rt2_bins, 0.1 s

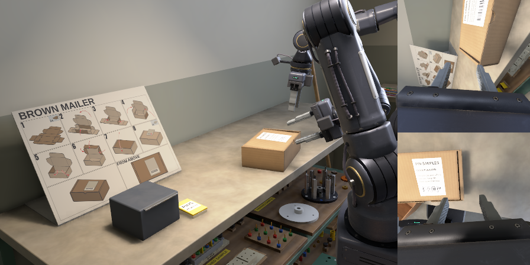R 426 -170 1009, 14 4 -99, 22 -97 0, 60. L 333 20 979, 88 20 -42, -41 -9 -91, 50. Base. Camera -99 1005 1297, 61 -74 -28, -78 -62 -5

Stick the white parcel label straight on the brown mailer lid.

0 128 128 128 128 128 128 117 128 128 128 128 128 128 139 128 128 128
